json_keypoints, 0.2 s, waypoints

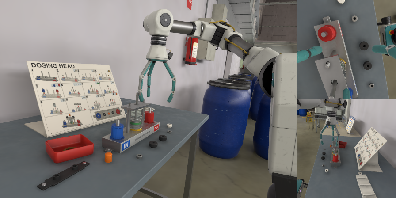R 484 -107 165, 0 0 -100, -74 67 0, 112, tips 0 -61 200, 55 31 200, -55 32 200. Base. Camera 113 584 308, 48 -85 -19, -86 -51 9
{"arm": {"points": [483.3, -107.5, 284.7, 532.5, -151.6, 164.7, 434.5, -62.9, 164.7], "thumb": [0.0, -60.7, 199.6], "index": [55.1, 31.5, 199.8], "middle": [-55.0, 31.5, 199.8]}, "base": [0.0, 0.0, 0.000]}

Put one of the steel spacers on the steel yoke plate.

{"arm": {"points": [474.1, -124.9, 264.8, 514.6, -163.6, 144.7, 433.9, -85.4, 144.8], "thumb": [0.0, -48.7, 199.6], "index": [45.0, 25.9, 199.7], "middle": [-45.0, 26.0, 199.7]}, "base": [0.0, -0.1, 0.000]}
